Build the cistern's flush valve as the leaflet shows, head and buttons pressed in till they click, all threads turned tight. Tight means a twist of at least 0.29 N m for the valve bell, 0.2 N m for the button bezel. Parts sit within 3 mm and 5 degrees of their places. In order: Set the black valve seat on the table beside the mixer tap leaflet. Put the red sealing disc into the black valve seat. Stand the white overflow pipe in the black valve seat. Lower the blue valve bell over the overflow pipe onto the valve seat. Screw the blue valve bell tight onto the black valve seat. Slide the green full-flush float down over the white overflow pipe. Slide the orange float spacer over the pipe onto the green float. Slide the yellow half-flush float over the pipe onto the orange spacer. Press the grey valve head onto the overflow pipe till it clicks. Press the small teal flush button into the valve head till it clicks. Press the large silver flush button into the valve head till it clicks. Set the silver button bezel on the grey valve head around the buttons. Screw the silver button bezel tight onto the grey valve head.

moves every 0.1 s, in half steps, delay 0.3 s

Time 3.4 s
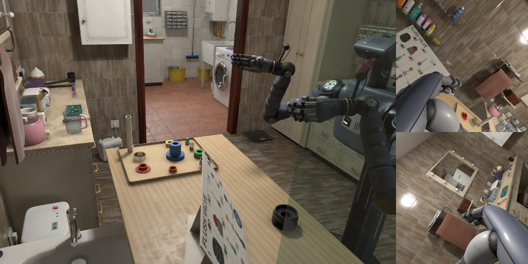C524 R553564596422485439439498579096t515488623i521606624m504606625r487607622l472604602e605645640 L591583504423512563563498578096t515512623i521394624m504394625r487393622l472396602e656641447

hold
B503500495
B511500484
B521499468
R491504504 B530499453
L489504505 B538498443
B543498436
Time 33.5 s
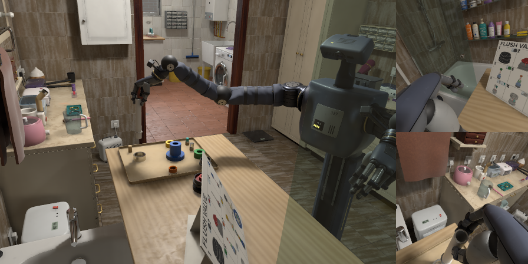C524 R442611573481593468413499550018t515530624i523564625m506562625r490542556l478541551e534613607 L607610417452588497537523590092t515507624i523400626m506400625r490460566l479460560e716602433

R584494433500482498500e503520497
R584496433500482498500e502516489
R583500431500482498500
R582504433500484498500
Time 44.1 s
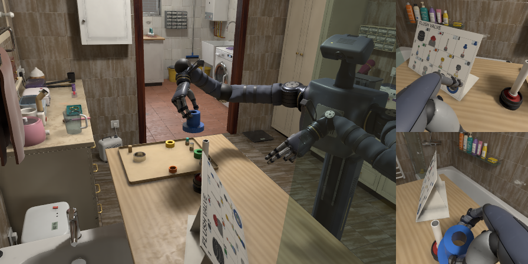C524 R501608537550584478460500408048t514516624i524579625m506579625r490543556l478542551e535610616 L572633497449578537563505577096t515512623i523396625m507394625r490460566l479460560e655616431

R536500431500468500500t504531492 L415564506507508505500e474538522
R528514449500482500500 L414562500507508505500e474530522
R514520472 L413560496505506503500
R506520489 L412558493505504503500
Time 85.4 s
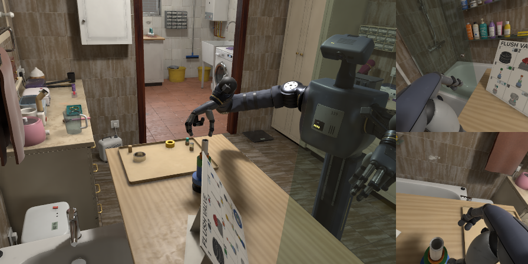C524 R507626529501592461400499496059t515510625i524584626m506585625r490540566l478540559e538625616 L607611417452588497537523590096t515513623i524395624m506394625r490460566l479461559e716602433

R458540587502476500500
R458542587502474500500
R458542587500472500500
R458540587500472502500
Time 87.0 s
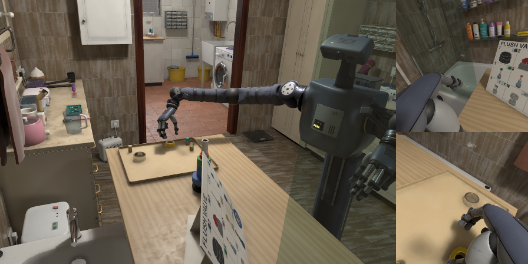C524 R470665607525593473427499432060t515510624i524584626m506585625r490540566l478540559e552624647 L607611417452588497537523590096t515513623i524395624m506394625r490460566l479461559e716602433

R497508507
hold
hold
R502506498
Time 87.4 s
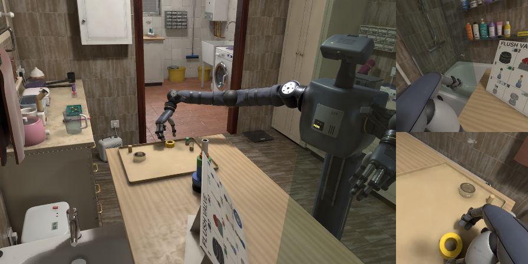C524 R468669612526593473428500431060t515510624i524584626m506585625r490540566l478540559e550625644 L607611417452588497537523590096t515513623i524395624m506394625r490460566l479461559e716602433

R505516495
R508526492e508504510
R508532490t500506500i500496500m500496500
R507528492t500513500i500489500m500488500
R505520495t500513500i500488500m500488500
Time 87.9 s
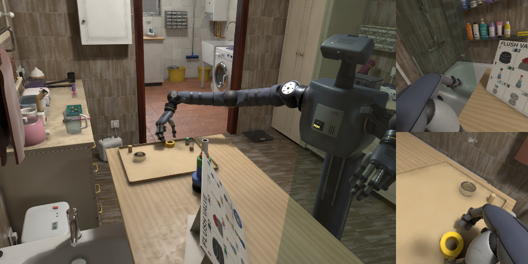C524 R469672611525593474428500431060t515510624i524584626m506585625r490540566l478540559e551626645 L607611417452588497537523590096t515513623i524395624m506394625r490460566l479461559e716602433

R503510497t500510500i500488500m500488500
Rt501503499i500499499m500500499
Rt501510498i499497499m500498498r500500498l500500498
Rt502517496i499494498m500495497r500500497
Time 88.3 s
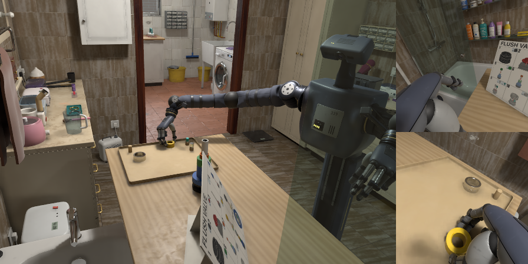C524 R470677610525593473427500431042t515518625i524576626m506575626r490540566l478540559e552628645 L607611417452588497537523590096t515513623i524395624m506394625r490460566l479461559e716602433

Rl501500497
Rt502517497i499490499m500492499r500500497
R500498500r500500497l501501498
R500490498l500500498
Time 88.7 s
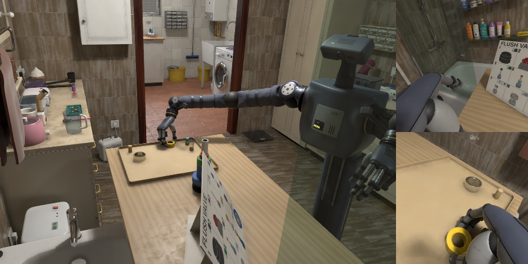C524 R470677610525593473428500431041t515519624i524576625m506575625r490540564l478540558e552628645 L607611417452588497537523590096t515513623i524395624m506394625r490460566l479461559e716602433

R501478496500502500500m500492498r500500497l500500498
R506458489500504500500
R513440477500506500500i499491498r500501497l500501498
R521430456500510502500
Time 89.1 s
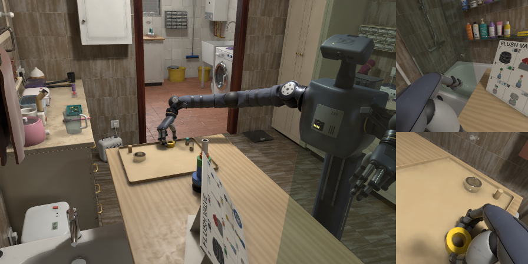C524 R470676609525593474427500431040t515520624i524575626m506575625r490540561l479540555e552627646 L607611417452588497537523590096t515513623i524395624m506394625r490460566l479461559e716602433

R528428441500514500500
R534432431500516500500r499501499l500501498
R535434425498518500500
R536438422498520498500
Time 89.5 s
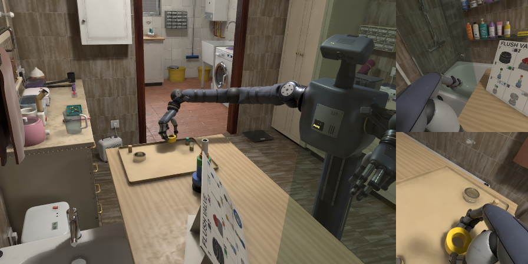C524 R474663602523593473423500436040t515519624i524575625m506575625r490541558l479541553e556620654 L607611417452588497537523590096t515513623i524395624m506394625r490460566l479461559e716602433

R538440422500522498500r500501499
R538444420500524500500
R537446418498524500500
R539446418498522498500
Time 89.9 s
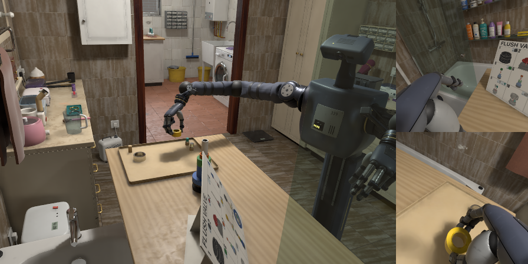C524 R481648585519593469415500448040t515519624i524575625m506575625r490541557l478542551e558613657 L607611417452588497537523590096t515513623i524395624m506394625r490460566l479461559e716602433

R539448418500522498500
R539452416500522500500
R538452414498522500500
R540454413500522500500e454516422
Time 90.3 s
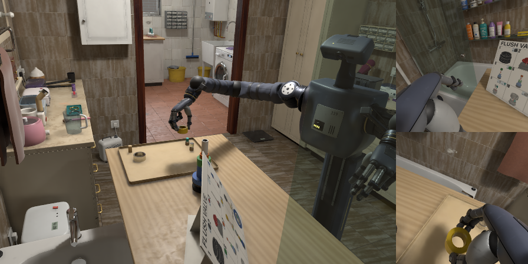C524 R489637569514593466408500461040t515519624i524575625m506575625r490542556l478542551e555616654 L607611417452588497537523590096t515513623i524395624m506394625r490460566l479461559e716602433

R542456411500520500500e454508412
R542460411500518500500
R542464411500516498500
R540472413500514500500
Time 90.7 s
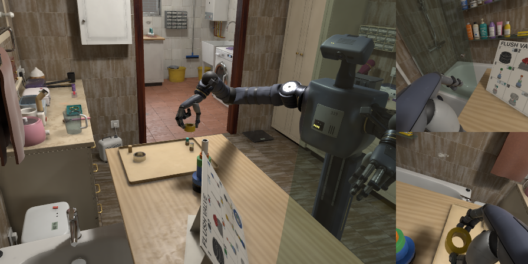C524 R497627550508593464402500478040t515519624i524575625m506575625r490542556l478542551e545621639 L607610417452588497537523590096t515513623i524395624m506394625r490460566l479461559e716602433

R538482420500510500500
R531496436500506500500
R522506452
R512512473
